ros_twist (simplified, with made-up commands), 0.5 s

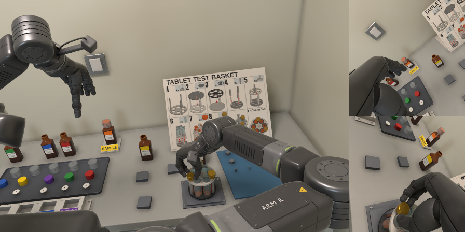R 458 -265 107, 0 0 -100, 61 79 0, 21, tips 15 29 124, 24 65 125, 6 65 124, -10 41 58, -22 40 52. L 437 -12 407, 0 0 -100, -100 0 0, 96, tips 15 12 123, 21 -106 124, 4 -106 125, -13 -107 122, -28 -104 102. Base. Camera -198 -300 721, 85 8 -51, 2 -99 -11

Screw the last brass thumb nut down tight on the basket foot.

right_twist: {linear: {x: 0.002, y: 0.000, z: 0.000}, angular: {x: 0.00, y: 0.00, z: 1.36}}
right_gripper: {position: 0.021}
right_thumb: {thumb_x: 0.000, thumb_y: 0.000, thumb_z: 0.000}
right_index: {index_x: 0.000, index_y: -0.002, index_z: 0.000}
right_middle: {middle_x: 0.000, middle_y: -0.003, middle_z: 0.000}
right_ring: {ring_x: 0.000, ring_y: 0.000, ring_z: 0.000}
right_little: {little_x: 0.000, little_y: 0.000, little_z: 0.000}
left_twist: {linear: {x: 0.001, y: 0.000, z: 0.000}, angular: {x: 0.00, y: 0.00, z: 0.00}}
left_gripper: {position: 0.096}
left_thumb: {thumb_x: 0.000, thumb_y: 0.000, thumb_z: 0.000}
left_index: {index_x: 0.000, index_y: 0.000, index_z: 0.000}
left_middle: {middle_x: 0.000, middle_y: 0.000, middle_z: 0.000}
left_ring: {ring_x: 0.000, ring_y: 0.000, ring_z: 0.000}
left_little: {little_x: 0.000, little_y: 0.000, little_z: 0.000}
cmd_vel: {linear: {x: 0.000, y: 0.000}, angular: {z: 0.000}}
